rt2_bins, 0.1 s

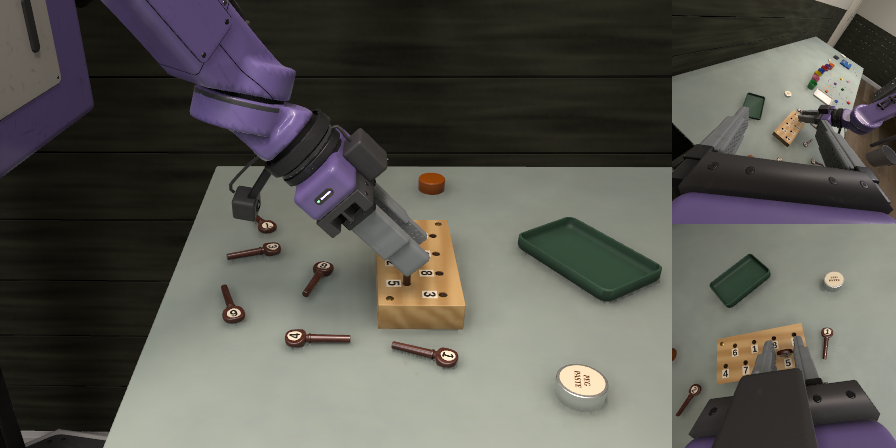R 542 -47 849, 69 9 -72, 14 -99 0, 28. L 521 217 1072, 50 -75 -44, -76 -62 18, 94. Camera 585 -621 1202, -16 85 -50, 98 18 -1

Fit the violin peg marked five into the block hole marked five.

0 127 128 128 128 130 128 158 128 128 128 128 128 128 0
